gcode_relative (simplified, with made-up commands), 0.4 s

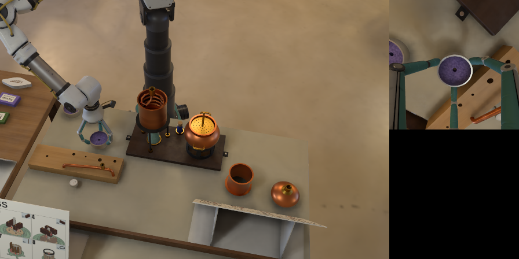R 322 -341 54, 0 0 -100, 95 -31 0, 71, tips 0 -40 199, 37 21 199, -38 22 199. Base. Camera 1334 -332 1365, -57 23 -79, 31 95 6

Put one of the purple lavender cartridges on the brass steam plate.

G91 G1 X28.7 Y16.4 Z80.6 A0.0 B-0.1 C-0.6 S56.5
